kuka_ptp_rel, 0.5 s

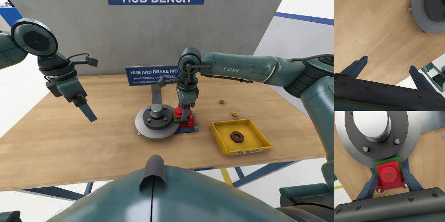R joints 93 33 -89 106 -88 91 -17, 430 -102 74, 1 0 -100, 100 0 1, 66. L joints 101 57 -87 112 101 -100 2, 410 245 142, 0 0 -100, -81 -58 0, 110. Torso joints 344. Base. Head -5 46. Camera 110 -7 413, 69 -6 -72, -9 -100 0

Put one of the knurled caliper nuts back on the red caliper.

R: PTP_REL {A1 2.80, A2 6.66, A3 2.96, A4 -4.02, A5 3.03, A6 4.69, A7 -9.36}
R: GRIP(48.4)
